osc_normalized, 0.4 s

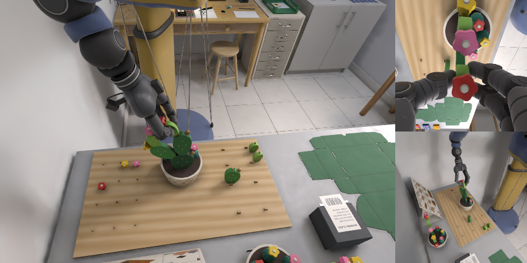R 239 -752 295, 34 21 -91, -43 90 5, 10, tips 0 -16 176, 15 16 178, -15 16 177. Base. Camera 411 -1127 740, -15 65 -75, 96 28 4

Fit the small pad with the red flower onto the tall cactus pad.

[0.043, 0.019, -0.051, 0.002, 0.021, 0.013, 1.00, 0.000, 0.000, 0.000, 0.000, -0.005, -0.006, 0.000, 0.000, 0.000, 0.000, 0.000, 0.000]
